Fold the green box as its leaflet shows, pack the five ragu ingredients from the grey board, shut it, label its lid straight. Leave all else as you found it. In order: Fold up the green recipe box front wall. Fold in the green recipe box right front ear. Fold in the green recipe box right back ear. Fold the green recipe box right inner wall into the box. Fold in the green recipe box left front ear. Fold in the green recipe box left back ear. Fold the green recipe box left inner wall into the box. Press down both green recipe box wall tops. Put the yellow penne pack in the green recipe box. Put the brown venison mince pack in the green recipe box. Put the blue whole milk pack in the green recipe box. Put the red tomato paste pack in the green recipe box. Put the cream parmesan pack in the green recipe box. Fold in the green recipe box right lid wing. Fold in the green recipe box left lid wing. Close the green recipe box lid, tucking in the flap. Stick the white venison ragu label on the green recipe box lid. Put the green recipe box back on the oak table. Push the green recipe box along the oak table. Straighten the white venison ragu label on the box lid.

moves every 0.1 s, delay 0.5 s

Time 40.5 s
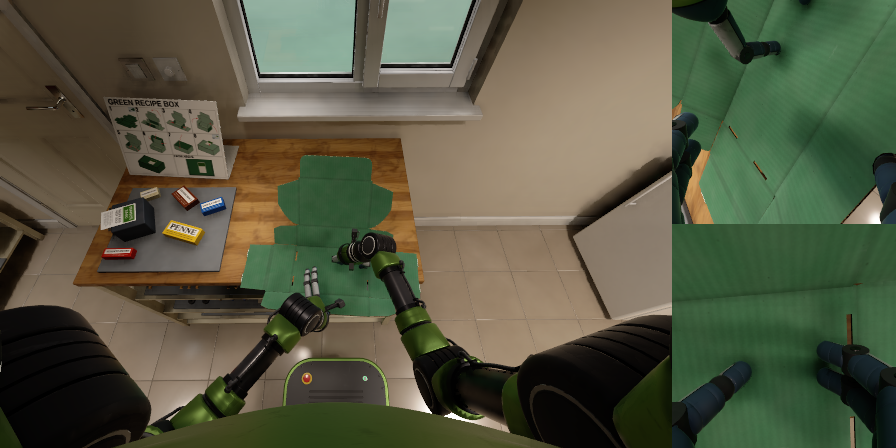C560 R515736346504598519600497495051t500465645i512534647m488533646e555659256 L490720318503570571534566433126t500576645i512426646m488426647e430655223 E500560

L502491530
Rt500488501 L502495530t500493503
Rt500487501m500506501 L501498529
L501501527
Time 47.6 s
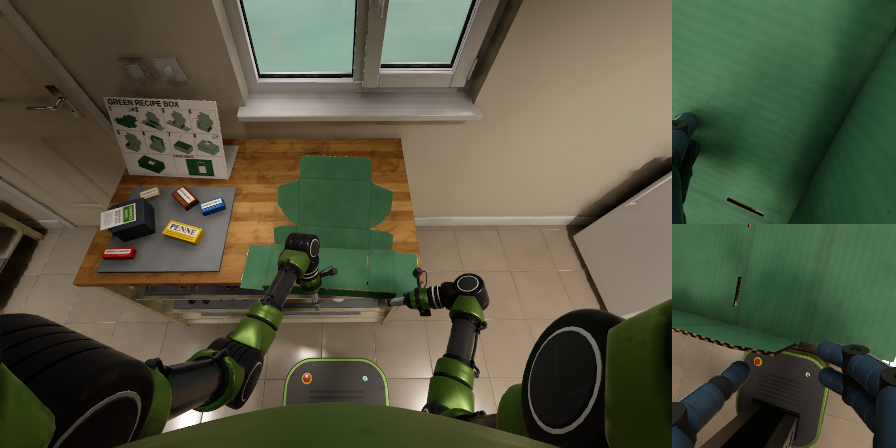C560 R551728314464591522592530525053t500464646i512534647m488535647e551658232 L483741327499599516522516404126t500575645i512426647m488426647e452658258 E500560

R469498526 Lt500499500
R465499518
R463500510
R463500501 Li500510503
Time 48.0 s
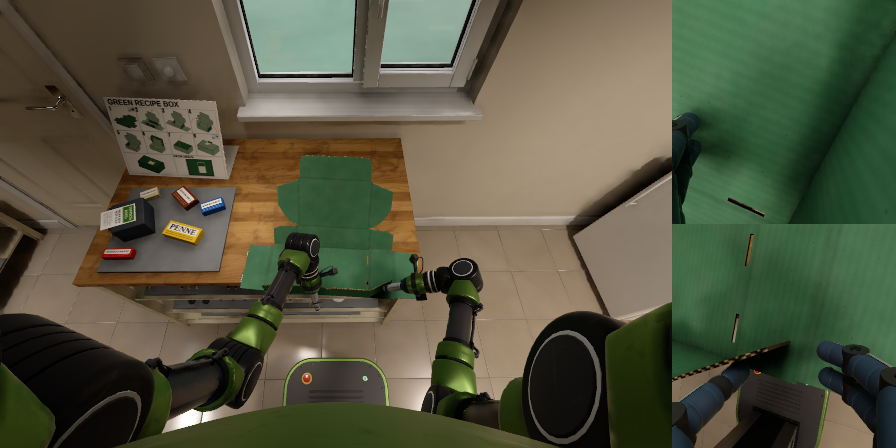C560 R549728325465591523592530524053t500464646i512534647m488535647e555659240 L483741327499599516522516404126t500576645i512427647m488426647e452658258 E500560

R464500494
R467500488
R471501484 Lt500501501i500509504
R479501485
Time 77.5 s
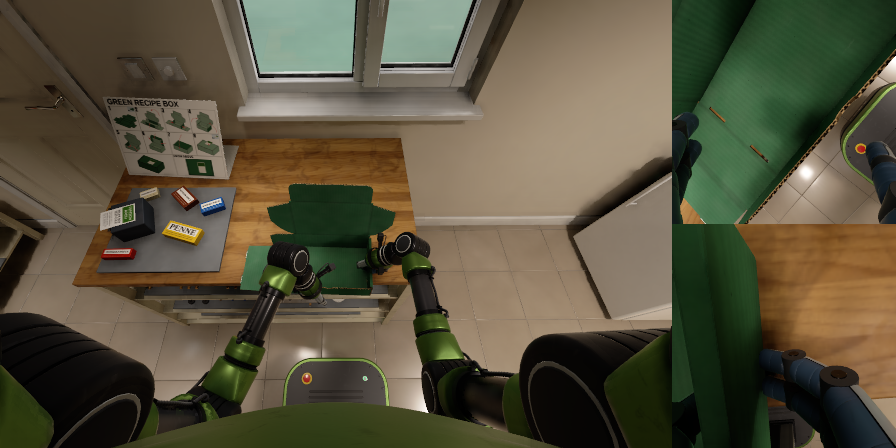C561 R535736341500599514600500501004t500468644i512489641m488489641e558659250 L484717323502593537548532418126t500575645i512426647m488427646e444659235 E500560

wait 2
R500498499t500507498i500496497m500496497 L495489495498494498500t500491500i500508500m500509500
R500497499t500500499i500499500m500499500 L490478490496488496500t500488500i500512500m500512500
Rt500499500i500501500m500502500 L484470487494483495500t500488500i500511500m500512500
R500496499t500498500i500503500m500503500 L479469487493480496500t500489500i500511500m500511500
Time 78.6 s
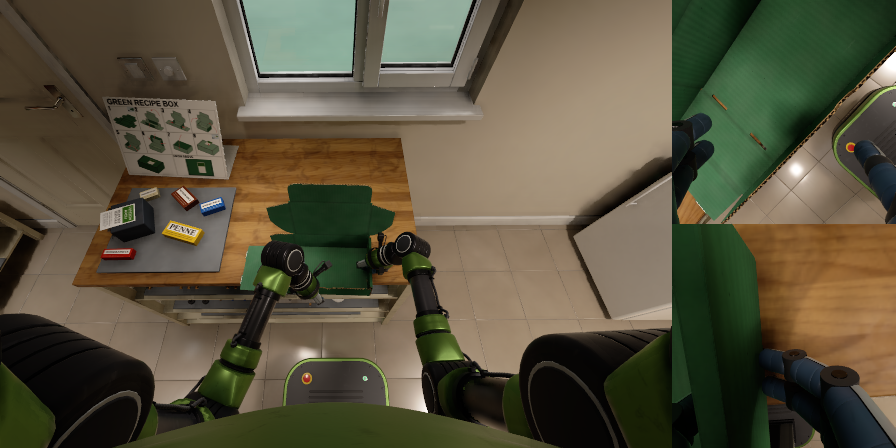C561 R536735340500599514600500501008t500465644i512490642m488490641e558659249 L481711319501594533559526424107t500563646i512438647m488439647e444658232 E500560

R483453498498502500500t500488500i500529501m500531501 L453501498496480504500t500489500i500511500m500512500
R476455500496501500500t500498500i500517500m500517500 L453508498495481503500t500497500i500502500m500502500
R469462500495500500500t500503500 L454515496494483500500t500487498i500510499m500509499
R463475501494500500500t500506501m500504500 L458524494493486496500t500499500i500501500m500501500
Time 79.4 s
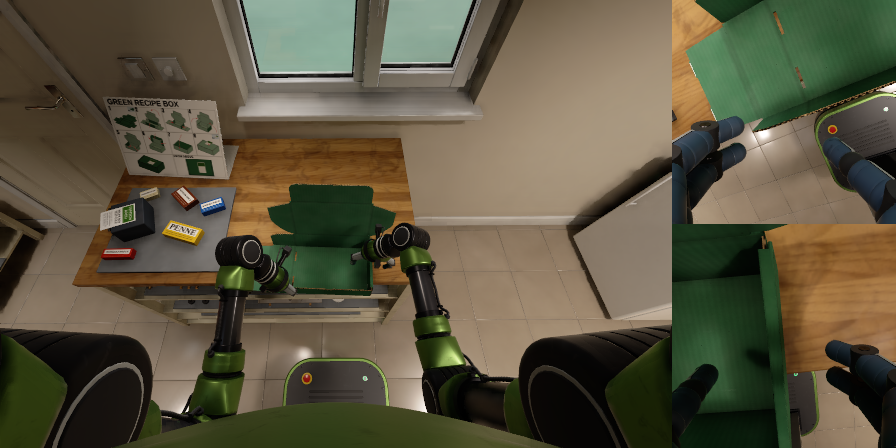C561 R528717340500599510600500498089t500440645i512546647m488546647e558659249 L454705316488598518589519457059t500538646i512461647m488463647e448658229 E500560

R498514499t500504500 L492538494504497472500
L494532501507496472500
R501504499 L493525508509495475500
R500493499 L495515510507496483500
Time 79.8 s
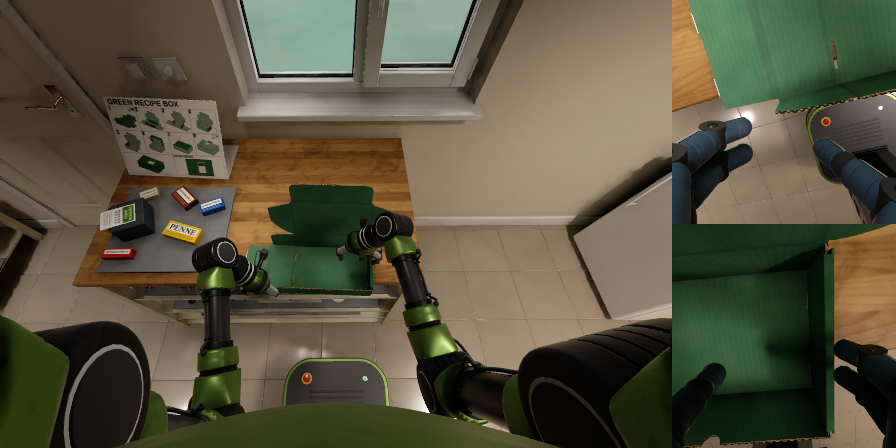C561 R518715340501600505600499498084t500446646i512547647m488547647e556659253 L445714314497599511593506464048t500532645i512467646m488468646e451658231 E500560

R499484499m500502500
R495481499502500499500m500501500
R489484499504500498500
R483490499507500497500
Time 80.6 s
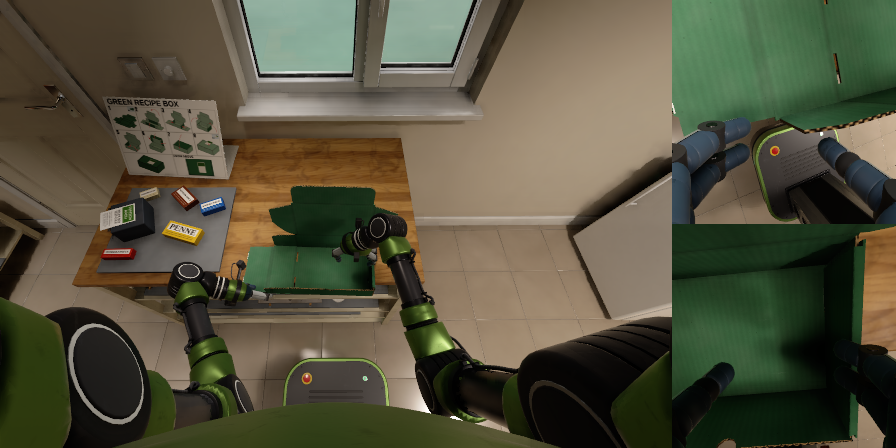C561 R516714340501600507600499498079t500451646i512547647m488548647e556659252 L442728316537591520590471469053t500536645i512466647m488466646e451659240 E500560

R495539499 L500499499
R499544499
R500544499
R500539499
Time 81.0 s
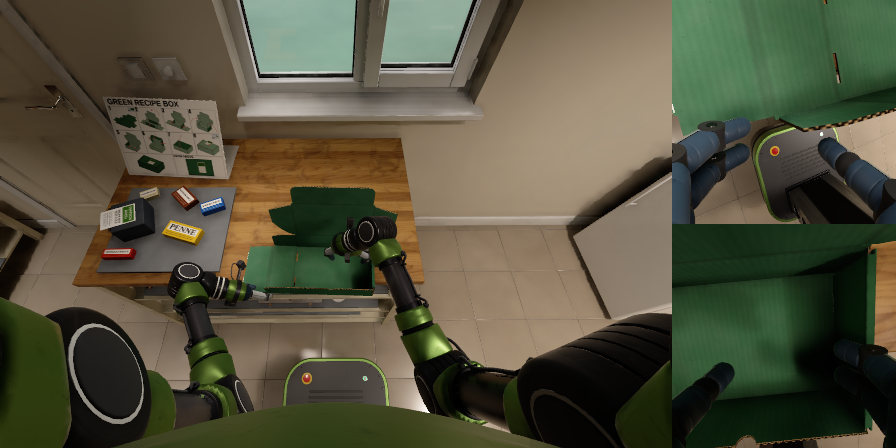C561 R509715341506599515600495498079t500451646i512547647m488548647e556659252 L442728316536591520590471469053t500536645i512466647m488466646e451659240 E500560

R500532499
R500526499
R501521498
R501514498
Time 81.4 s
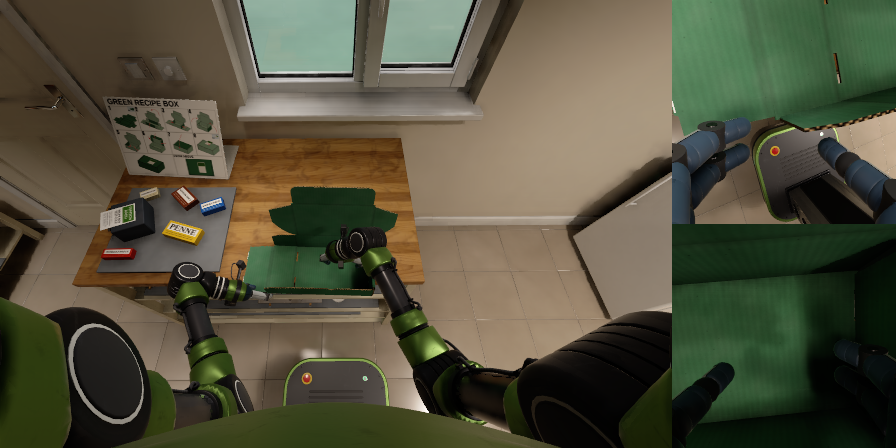C561 R508728341506598517600494498079t500451646i512547647m488548647e555659252 L442728316536591520590471469053t500536645i512466647m488466646e451659240 E500560

hold
Rt500498501
Rt500498501
Rt500497501
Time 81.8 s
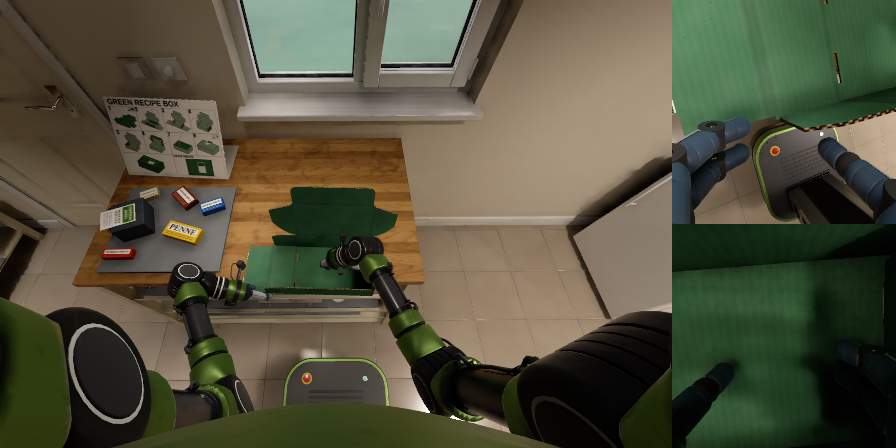C561 R507736341505598517600495498078t500452645i512547647m488548647e554659254 L442728316536591520590471469053t500536645i512466647m488466646e451659240 E500560

hold
hold
Rt500496501
L501500501
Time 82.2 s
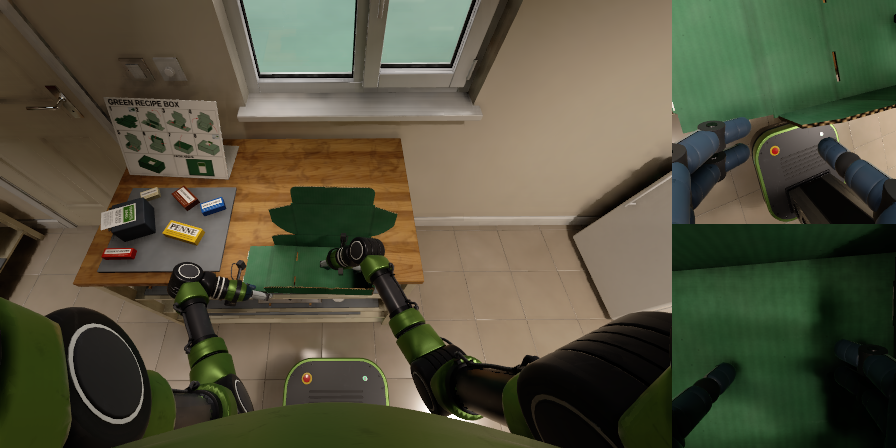C560 R507736342503598518600497498078t500453645i512547647m488548646e554659255 L442728316536591520590471469053t500536645i512466647m488466646e450659241 E500560

hold
Rt500495501
hold
L500500501
Rt500495501
hold
Rt500494502 L501500508
Rt500494501 L504500520
L507499532
L511498539
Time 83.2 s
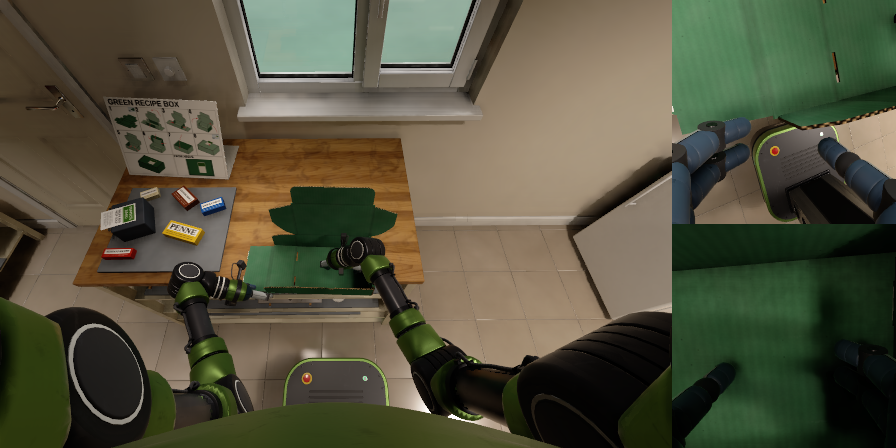C560 R507736342503598518600497499078t500452645i512547647m488547646e554659255 L442728317536591520590471469053t500536645i512466647m488466646e450659241 E500560

L515498538
Rt500493501 L521499536t500500501
Rt500493500m500501501 L527499530
L532499523
L535499516
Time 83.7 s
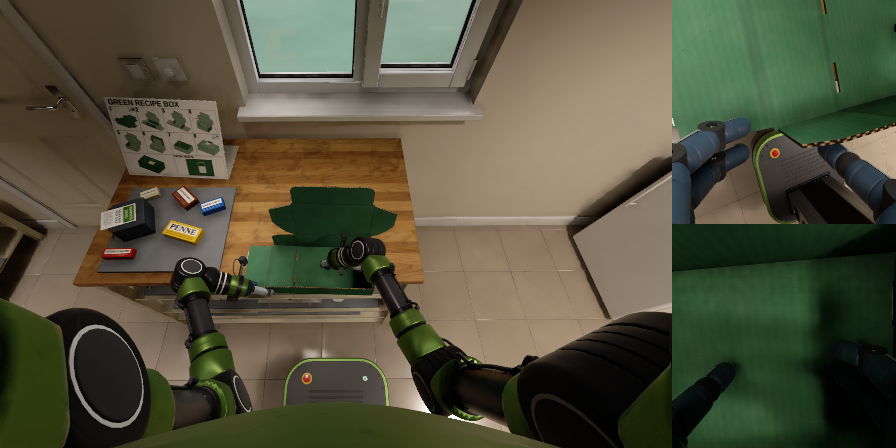C560 R507736342502598518600498499078t500452646i512547647m488547646e554659255 L444728324536591520590471469053t500535645i512466647m488466646e447659246 E500560

R501512498t500493500m500502501 L537500507
L537500499
L535501491t500501500
Rt500492500 L531500486
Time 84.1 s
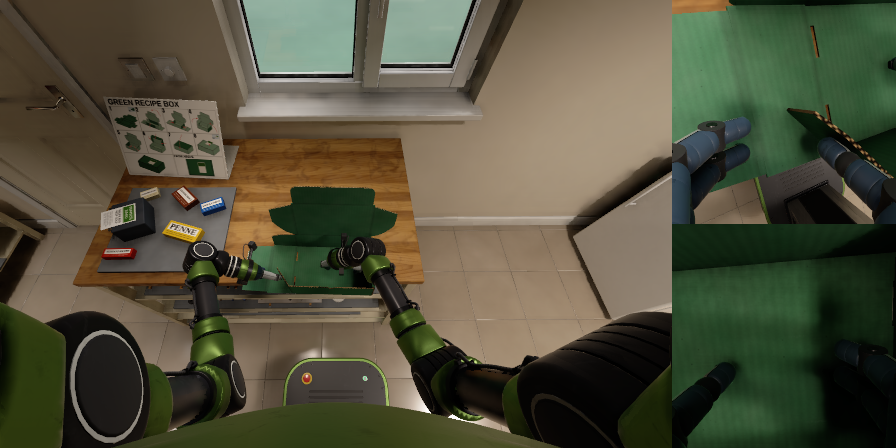C560 R507736342502598518600498499078t500452646i512547647m488547647e554659255 L450728333536591520590471468052t500535646i512466647m488466646e445659251 E500560

L527501482t500502500
Rm500503500 L519501484
L510501490500500499500
L498500501
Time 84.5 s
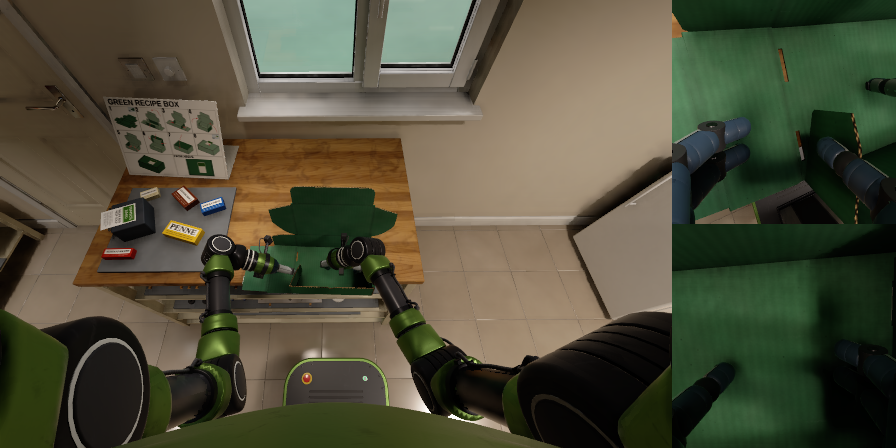C560 R507736342503598517600497498078t500452646i512547647m488547647e554659255 L462728336536591520590471469052t500535646i512466647m488466646e447659249 E500560

Rt500492500 L487500511
Rm500504500 L477500518
L471500518
L467500515
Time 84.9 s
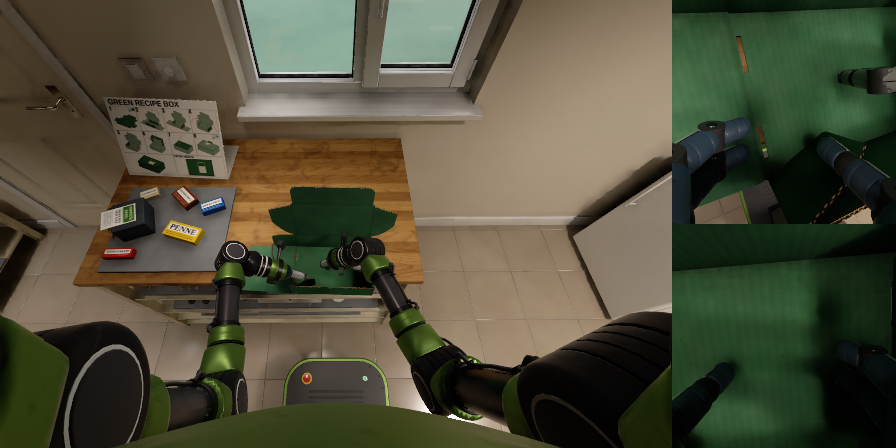C560 R507736342503598517600497498078t500452646i512547647m488547647e554659255 L470728331536591520591471469053t500536646i512466647m488466646e448659243 E500560

L465500509
Rm500504500 L465501503t500499500
Rt500491500 L466500497
Rm500505500 L469497505501498499500
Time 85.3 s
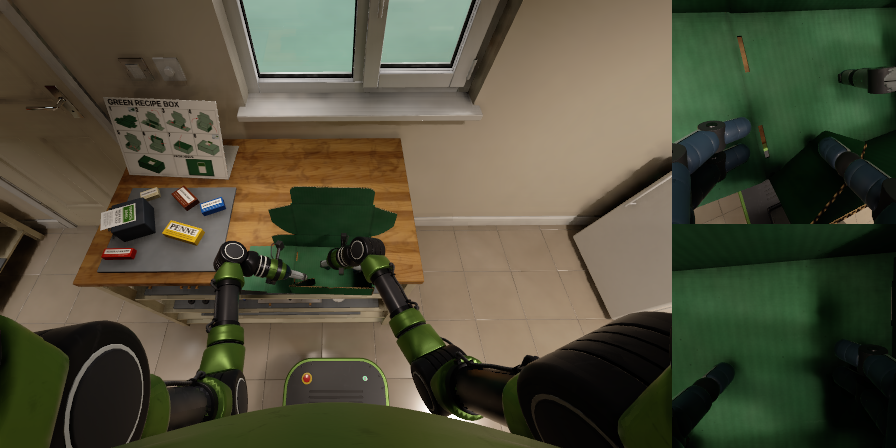C560 R507736342503598517600497499078t500452646i512547647m488547647e554659255 L466728333537591520590470469053t500536646i512466647m488466646e447659248 E500560

L473490524502495498500
L476483544504492496500
L477479556505490495500
Rt500491500 L478479560506490494500
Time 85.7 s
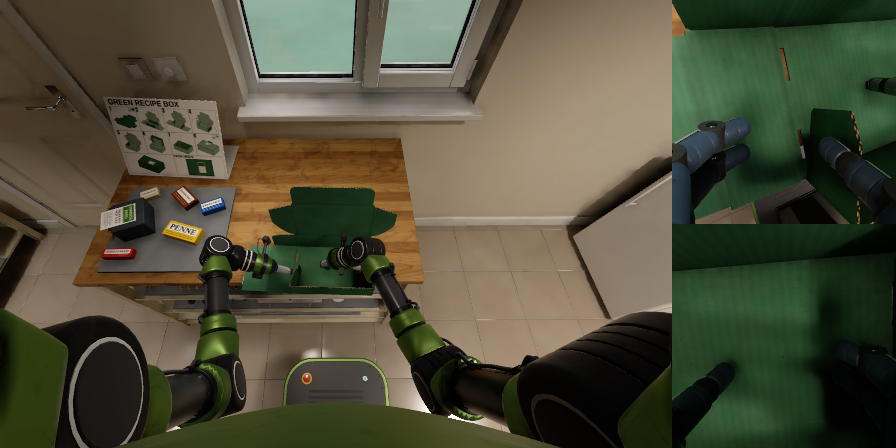C560 R507736342503598517600498499078t500452645i512547647m488547646e554659255 L454727336537591521590470469053t500536646i512466647m488466646e445659252 E500560

L479479560506490494500
Rm500504501 L484487557505492495500
L491499553503494497500
Rt500490500 L499513543502496498500
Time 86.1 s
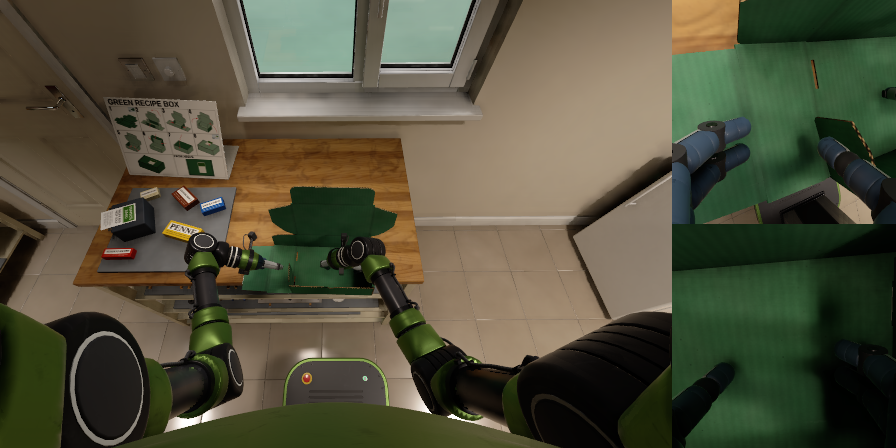C560 R507736342502598518600498499079t500452645i512547647m488548646e554659255 L447724344538589525591468473053t500536646i512466647m488466646e441658260 E500560

L505524531
L509528516501499500500
L509527501
L509519486502500501500
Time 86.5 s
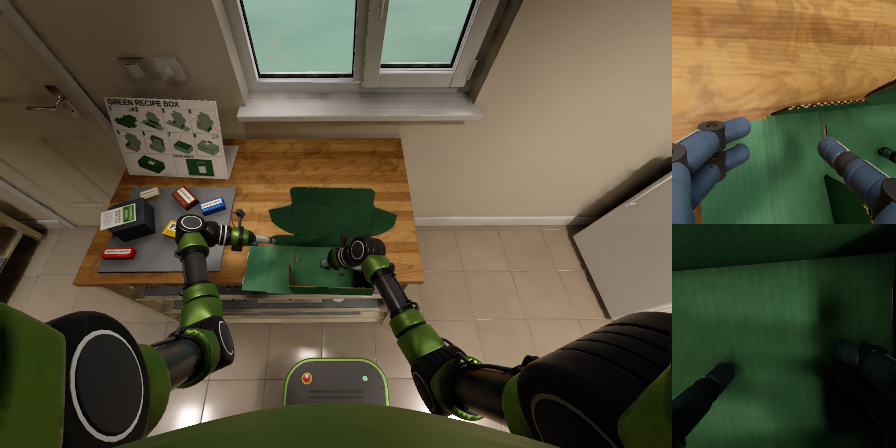C560 R507736342503598517600498499079t500452645i512547647m488548647e554659255 L440719364541584535591464481053t500536646i512466647m488466646e435654273 E500560

L507509473503499502500
L509502464503499502500
L512498460504499502500
Rm500503500 L517497462505499502500
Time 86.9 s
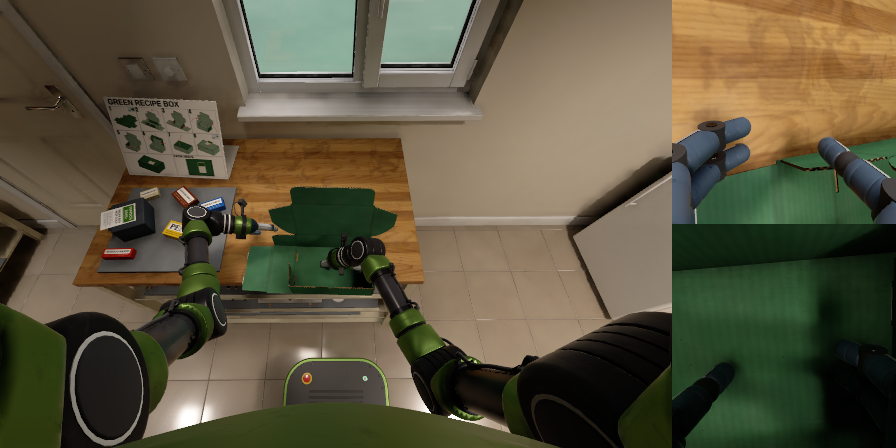C560 R507736342503598517600497499079t500452645i512547647m488548647e554659255 L442726372541584536591463482053t500535646i512466647m488466646e433650282 E500560

L523497466505499503500
Rt500489500 L529497473506498503500
L534498479506498503500
L537498487507498504500t500501499
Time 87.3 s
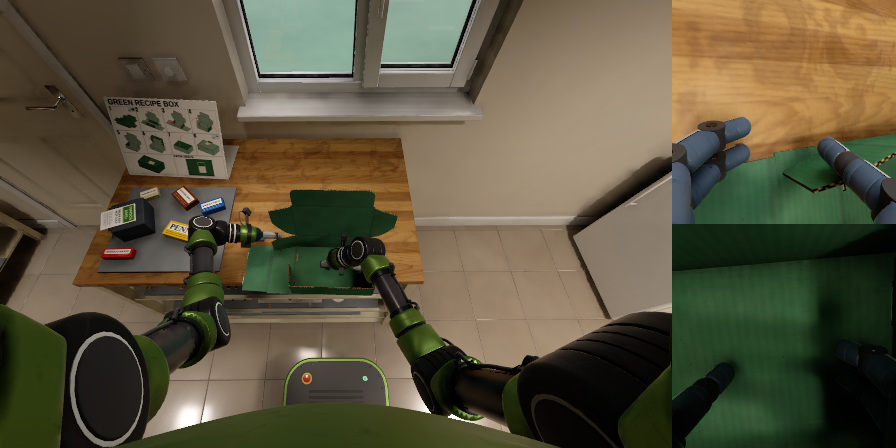C560 R507736342503598517600497498079t500452645i512547647m488548647e554659255 L445728362539583539592466482052t500535646i512466647m488466646e437655270 E500560

L538499495507498504500
L537499503508497504500t500502500
L534500510508497504500
L531500515508497504500
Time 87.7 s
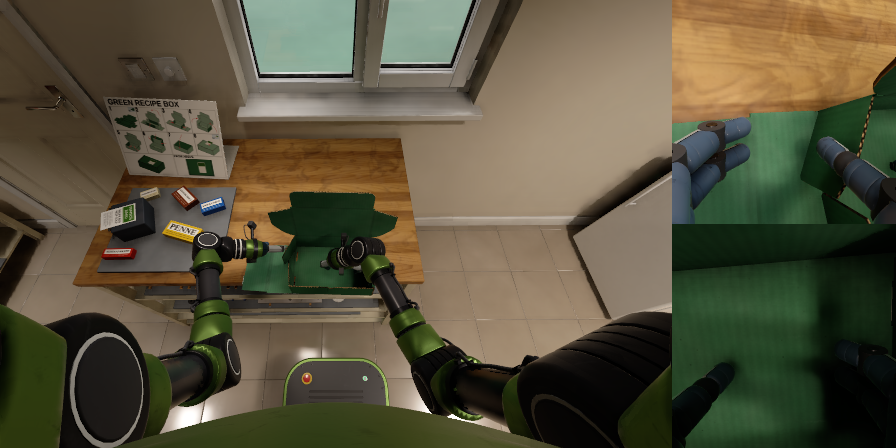C560 R507736342503598517600498499079t500452645i512547647m488548647e554659255 L452727354536582544593469481052t500535646i512466647m488466646e444659255 E500560

L526501520507497504500t500502500
L519501518506498503500t500502500
L510501511
L498500500500500499500
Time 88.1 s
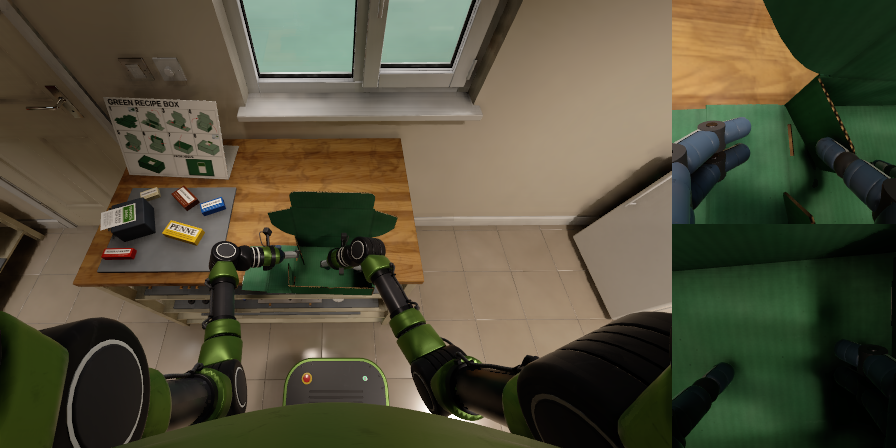C560 R507736342503598517600498499079t500451646i512547647m488548647e554659255 L464727352531580551595475482052t500535645i512466647m488466646e447659247 E500560

L487500490497501497500
Rm500504500 L478500484494502496500
L472500483493503496500t500499501
L468501486492503496500
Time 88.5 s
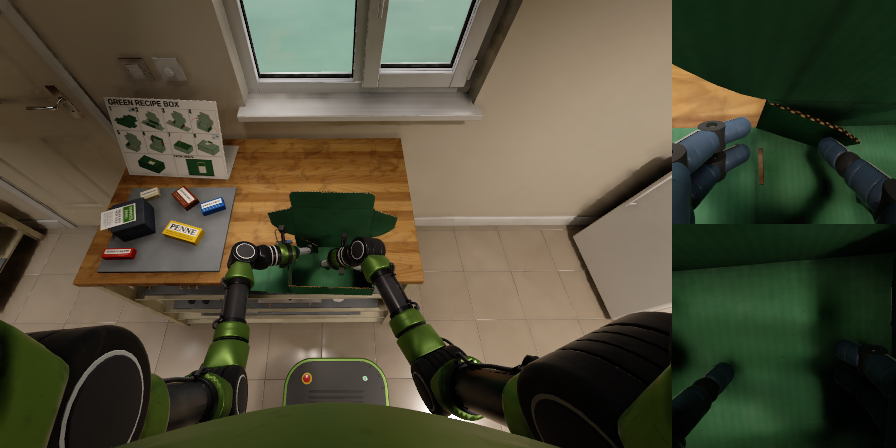C560 R507736342503598517600498499079t500451646i512547647m488547647e554659255 L472727358525577558597481483054t500536645i512466647m488466646e447659248 E500560

L466501491492503496500
L465502497492503496500t500499500
L465502503493502496500
L471502505495502497500
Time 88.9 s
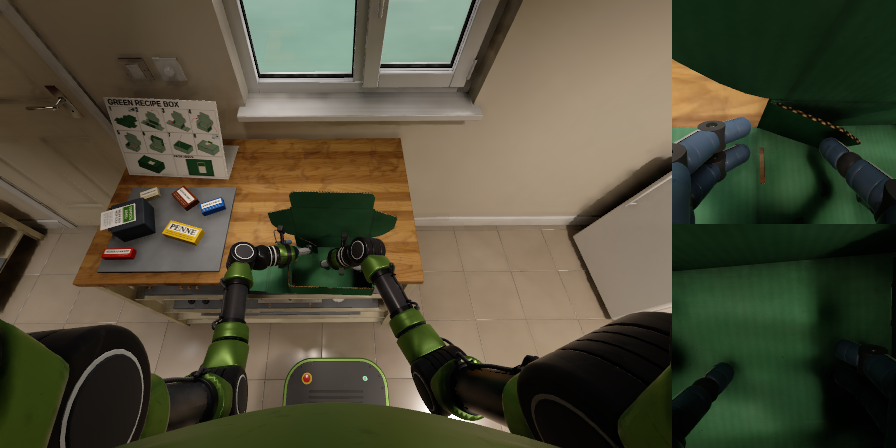C560 R507736342503598517600498499079t500451646i512547647m488547646e554659255 L468727355528578555596478482054t500537645i512466647m488466646e447659247 E500560

L481501504
hold
Rm500504501
hold
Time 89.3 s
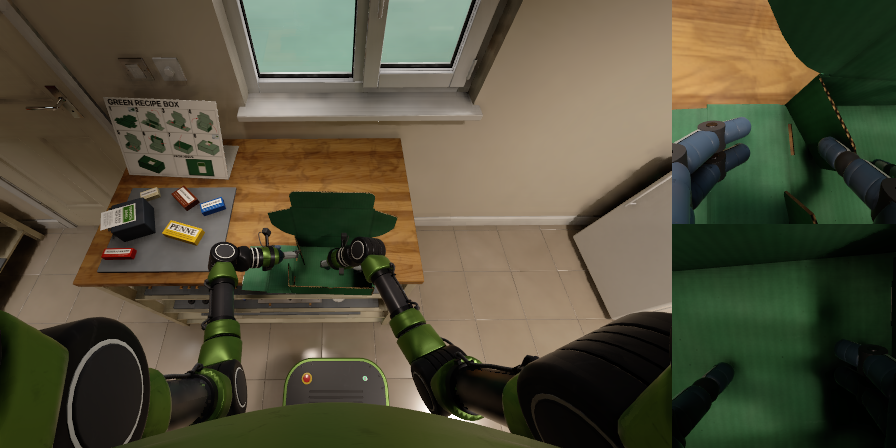C560 R507736342503598517600498499079t500451646i512547647m488548646e554659255 L456727352535581547594471481053t500536646i512466647m488466646e445659251 E500560

hold
Rt500489499
L499501501
Rm500504500 L499502502
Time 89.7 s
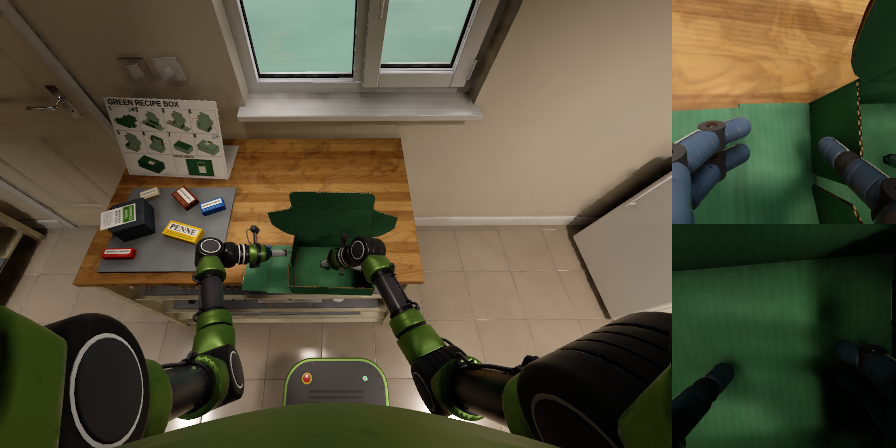C560 R507736342502598517600498499079t500451646i512547647m488548646e554659255 L452727352536582545593469481053t500536646i512466647m488466646e444659255 E500560

hold
Rt500491500
hold
hold
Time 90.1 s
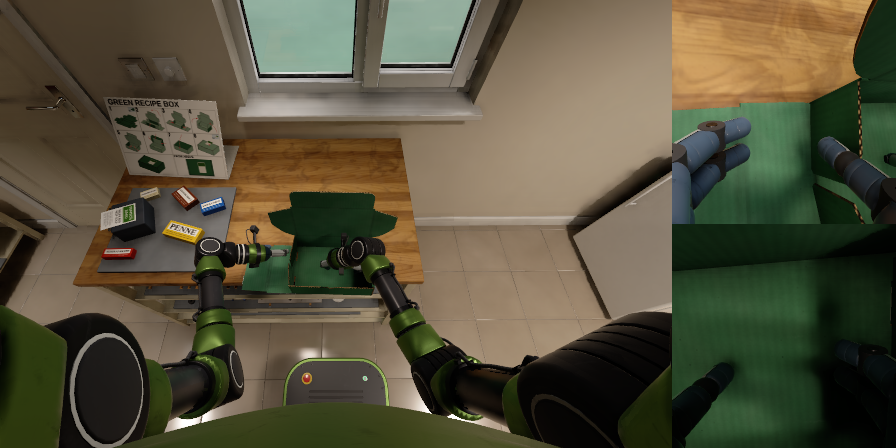C560 R507736342503598517600497498080t500450645i512547647m488548647e554659255 L452727352536582545593469481053t500536646i512466647m488466646e444659255 E500560

L490497498505508504500
L480494495510515509500
Rt500492500 L472492493514521512500
L469492492515524513500
L468492492515525513500
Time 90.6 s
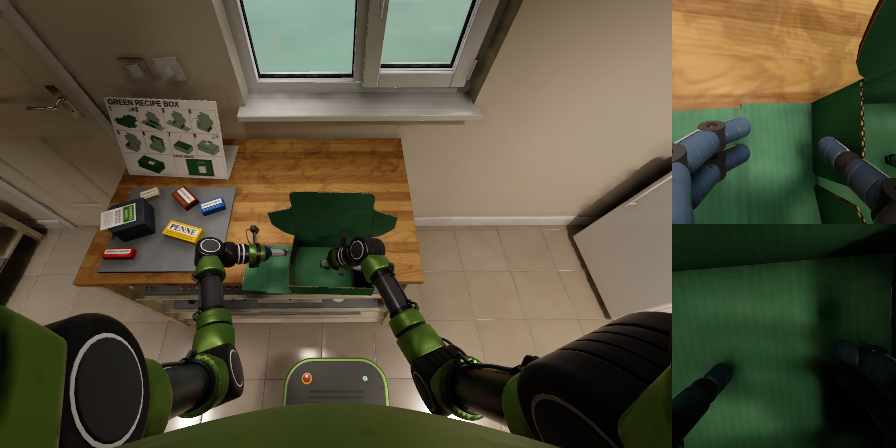C560 R507736342503598517600497498080t500450645i512547647m488548647e554659255 L451727353536582545593469481053t500536646i512466647m488466646e444659255 E500560

L468491492515525514500
L468492491515525514500
L469492490516525514500
Rt500492501 L471495486516524514500
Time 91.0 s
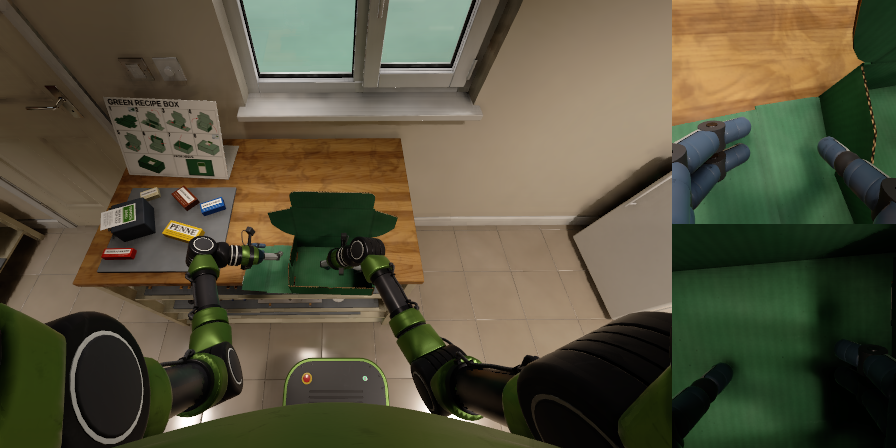C560 R507736342503598517600497498080t500450645i512547647m488548647e554659255 L444725351536580548590483460053t500536646i512466647m488466646e442659256 E500560

L473499480517523514500
Rt500493501 L478505471518523514500
L481509463519522514500
Rm500503500 L485513455520522513500
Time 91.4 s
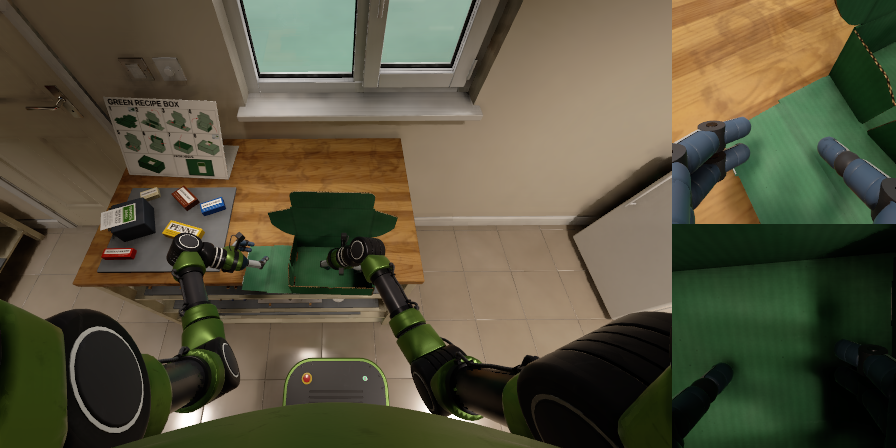C560 R507736342503598517600497498080t500451645i512547647m488548647e554659255 L433722347539576553574508433053t500536646i512466647m488466646e440658258 E500560

Rt500492500 L486516451521521513500
Rm500502500 L488518449521521513500
L489518450520520513500
L493513464514514510500
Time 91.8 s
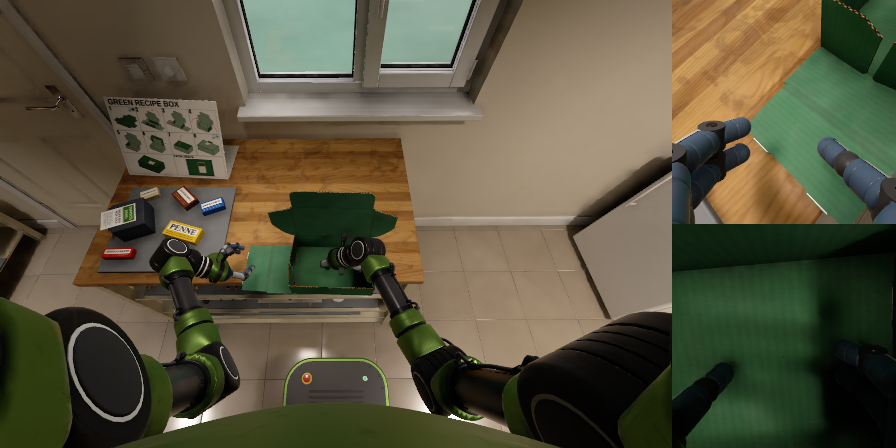C560 R507736342502598517600498498080t500451646i512547647m488548647e554659255 L426723340541571557555530422053t500536646i512466647m488466646e442659253 E500560

hold
L499503493
Rm500502501 L500501499500501501500
Rt500493500
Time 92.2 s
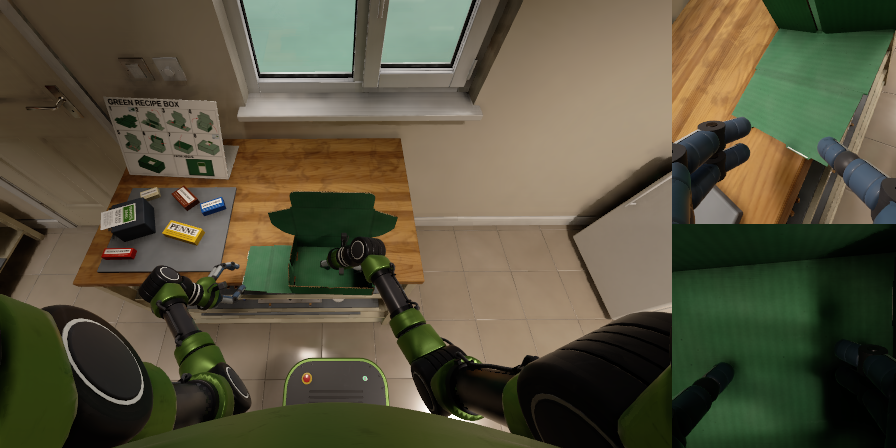C560 R507736342502598518600498498080t500451646i512547647m488548646e554659255 L422728324545563563531555423053t500536646i512466647m488466646e449659244 E500560

hold
L501509502501501501500
L503523504503503501500
Rm500501500 L506533509505504502500
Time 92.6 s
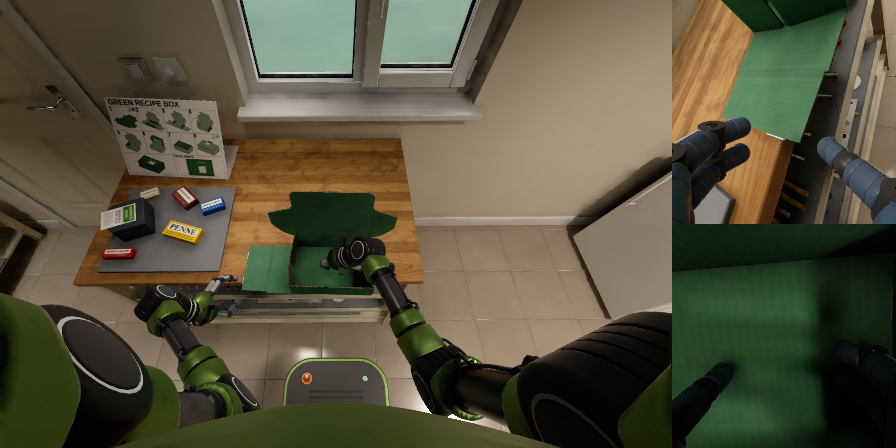C560 R507736342502598518600498498080t500451646i512547647m488548646e554659255 L421729319546561564523562425053t500536646i512466647m488466646e452659241 E500560

L507534515505504502500
L508525523
L508514532502501501500
Rt500494500 L507506531
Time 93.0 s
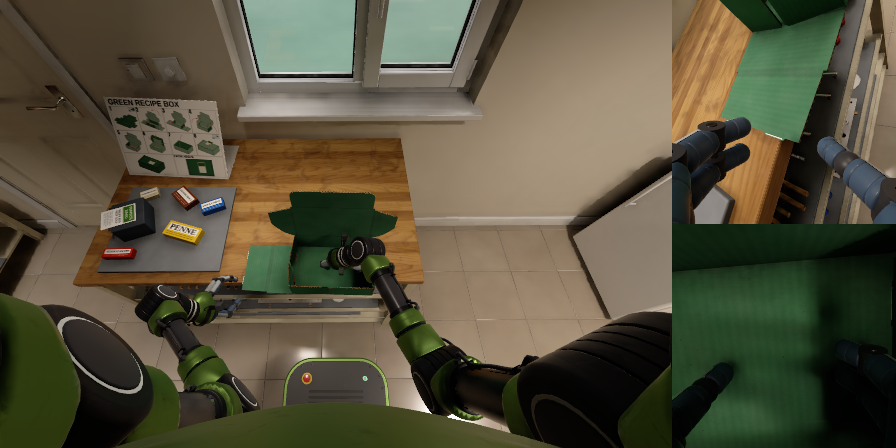C560 R507736342503598518600497498080t500451646i512547647m488548647e554659255 L422733319547561564521563425053t500536646i512466647m488466646e452659241 E500560

L505501522
L503495512
Rt500494500 L503485507
L505470506
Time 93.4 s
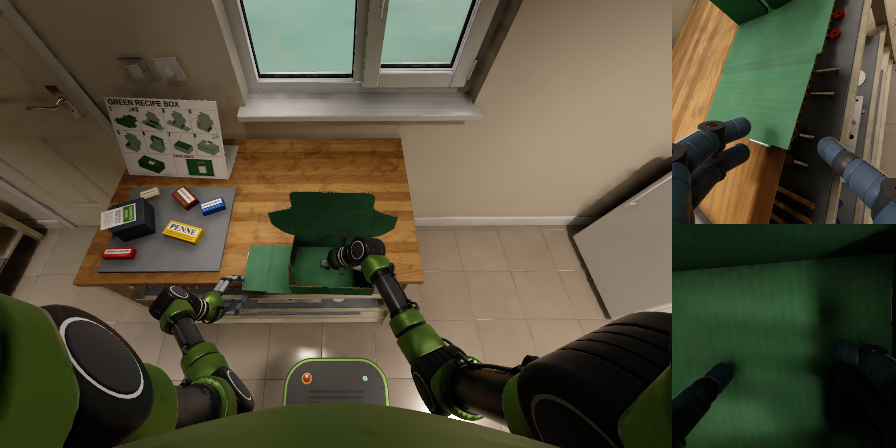C560 R507736342503598518600498498080t500451646i512547647m488548647e554659255 L424740327548559565518566427053t500536646i512466647m488466646e448659245 E500560

L507453505
Rm500500501 L510446503499498498500
L513447502496494496500
L514455502494489493500
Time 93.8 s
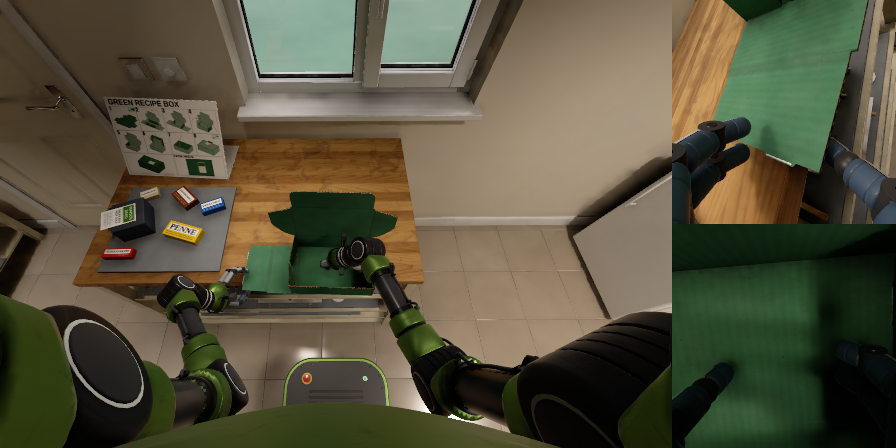C560 R507736342503598517600498498080t500451645i512547647m488548646e554659255 L426738331548559565518566427053t500536646i512466647m488466646e446659247 E500560

L514464503491486490500t500499499
L514472503490484488500
L515476503489483487500t500498499
L515480503488483487500
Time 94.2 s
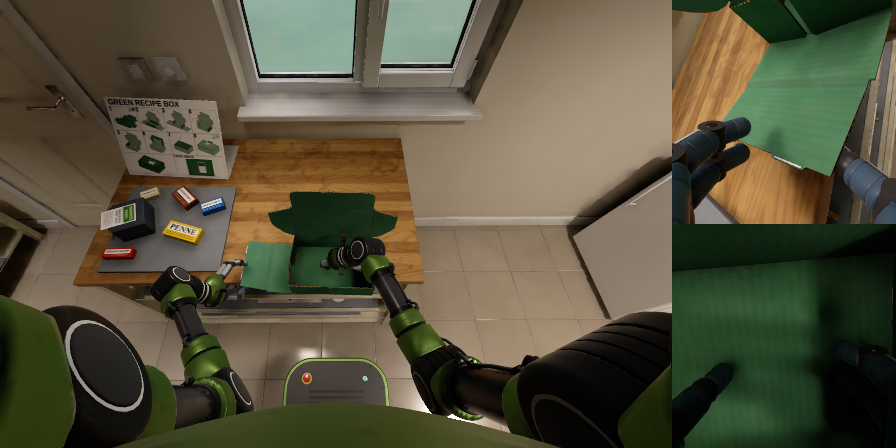C560 R507736342503598517600497498080t500451645i512547647m488548647e554659255 L428724332547559566520565427054t500536646i512466647m488466646e450659242 E500560

L515483504487483486500t500498500
Rm500499500 L514488505486484486500t500498500
L514492506486485485500
Rt500495501 L514495507486486484500
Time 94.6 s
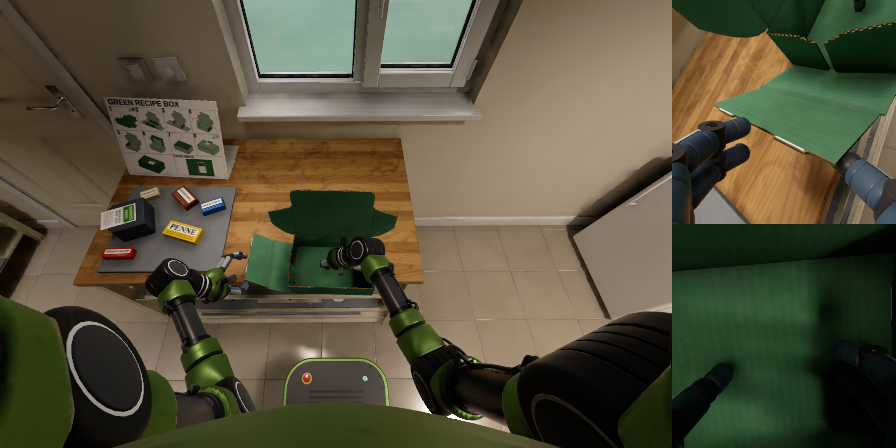C560 R507736342503598517600497498080t500451645i512547647m488548647e554659255 L433712333542561567542552426053t500536645i512466647m488466646e452659239 E500560

L514497507486487484500
L514498508486487484500t500500501
L513499508485487484500
L514500508485487485500
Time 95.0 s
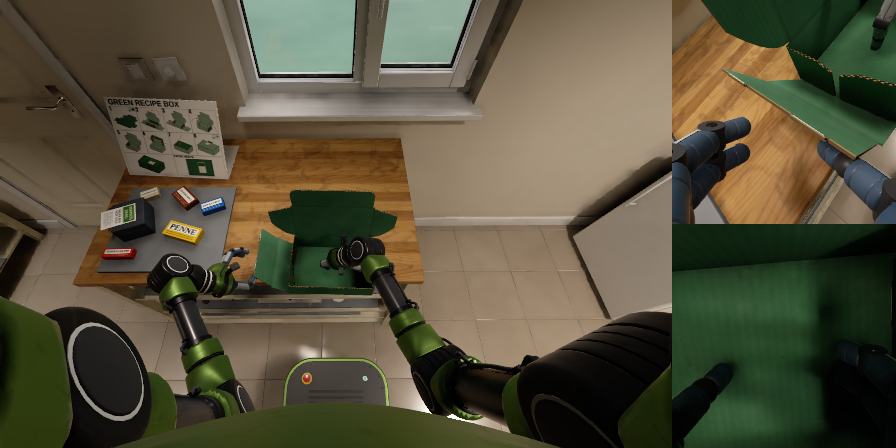C560 R507736342503598517600497498080t500451645i512547647m488548647e554659255 L437709334539565565560536428052t500535645i512466647m488466646e452659239 E500560

L514501508484488485500t500501500
Rt500495501 L515502508482489487500
L515503508481490488500
Rm500498501 L515504508480490489500
